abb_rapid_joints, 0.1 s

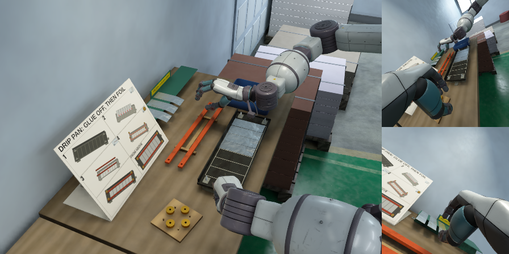R joints 94 29 -95 103 -12 -75 97, 848 25 134, 70 0 -71, 71 1 70, 35, tips 21 30 153, 30 86 155, 6 86 155. L joints 38 95 -28 102 136 -49 -66, 582 517 163, 10 -14 -98, -57 81 -17, 34, tips 21 -31 153, 30 -85 155, 6 -85 154. Torso joints 485. Base. Camera 425 1113 962, 31 -71 -64, -92 -40 0
T_ROB_R: MoveAbsJ [94.2,28.6,-94.5,102.6,-12.4,-74.8,97.0], vmax, fine, tool0;
T_ROB_R: g_MoveTo 35.5;
T_ROB_R: Set_thumb [21.2,30.2,153.4];
T_ROB_R: Set_index [29.6,85.9,154.8];
T_ROB_R: Set_middle [5.7,86.3,154.6];
T_ROB_L: MoveAbsJ [38.1,94.7,-28.4,101.5,135.6,-49.1,-66.5], vmax, fine, tool0;
T_ROB_L: g_MoveTo 33.9;
T_ROB_L: Set_thumb [21.5,-30.9,153.3];
T_ROB_L: Set_index [29.8,-85.3,154.9];
T_ROB_L: Set_middle [5.9,-85.2,154.4];
Set_torso [485.0];
Set_base [0.0,0.0,0.0];

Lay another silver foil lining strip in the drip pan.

T_ROB_R: MoveAbsJ [95.1,30.0,-94.1,97.6,-11.8,-68.3,97.9], vmax, fine, tool0;
T_ROB_R: Set_thumb [21.4,29.9,153.5];
T_ROB_R: Set_middle [5.7,86.4,154.7];
T_ROB_L: g_MoveTo 34.0;
T_ROB_L: Set_thumb [21.7,-30.9,153.4];
T_ROB_L: Set_index [29.8,-85.5,155.0];
T_ROB_L: Set_middle [5.9,-85.4,154.5];
